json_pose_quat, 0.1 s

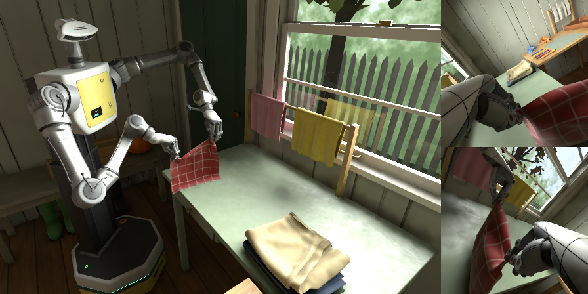R 495 -37 983, 25 5 -97, 95 17 26, 0, tips 20 57 130, 29 59 137, 5 41 130, -11 46 128. L 639 123 1013, 9 -22 -97, -73 64 -22, 0, tips 18 -46 135, 27 -54 136, 6 -52 135, -11 -51 132. Base. Camera 977 -1031 1598, -22 86 -46, 97 24 -2
{"right": {"position": [0.495, -0.037, 0.983], "rotation": [0.083, 0.638, 0.759, 0.100], "gripper": 0.000, "thumb": [0.020, 0.057, 0.130], "index": [0.029, 0.059, 0.137], "middle": [0.005, 0.041, 0.130], "ring": [-0.011, 0.046, 0.128]}, "left": {"position": [0.639, 0.123, 1.013], "rotation": [0.003, 0.405, -0.906, 0.120], "gripper": 0.000, "thumb": [0.018, -0.046, 0.135], "index": [0.027, -0.054, 0.136], "middle": [0.006, -0.052, 0.135], "ring": [-0.011, -0.051, 0.132]}, "base": [0.000, 0.000, 0.000]}

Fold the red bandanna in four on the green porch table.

{"right": {"position": [0.485, -0.027, 0.971], "rotation": [0.083, 0.638, 0.760, 0.099], "thumb": [0.023, 0.085, 0.113], "index": [0.017, 0.028, 0.122], "middle": [0.005, 0.039, 0.128]}, "left": {"position": [0.628, 0.133, 1.001], "rotation": [0.003, 0.405, -0.905, 0.130], "thumb": [0.023, -0.087, 0.110], "index": [0.018, -0.030, 0.123], "middle": [0.006, -0.039, 0.128]}}
